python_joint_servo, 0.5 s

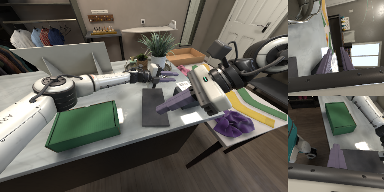R joints 128 59 -118 129 -50 42 -32, 351 -55 172, 5 70 -71, 100 -8 0, 0. L joints 82 4 -105 48 11 29 -13, 651 -181 99, 28 -94 -21, 6 -20 98, 28. Torso joints 380. Base. Head 0 45. Camera 151 0 432, 71 0 -70, 0 -100 0
right.servo_j([2.240, 1.030, -2.054, 2.259, -0.864, 0.740, -0.555])
right.gripper.move(0.000)
left.servo_j([1.439, 0.077, -1.839, 0.840, 0.193, 0.501, -0.232])
left.gripper.move(0.028)
torso.move(0.380)
base.move(0.000, 0.000, 0.000)
head.move(0.001, 0.779)

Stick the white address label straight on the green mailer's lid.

right.servo_j([2.242, 1.030, -2.053, 2.259, -0.863, 0.742, -0.555])
left.servo_j([1.391, 0.091, -1.806, 0.949, 0.187, 0.392, -0.293])
left.gripper.move(0.025)
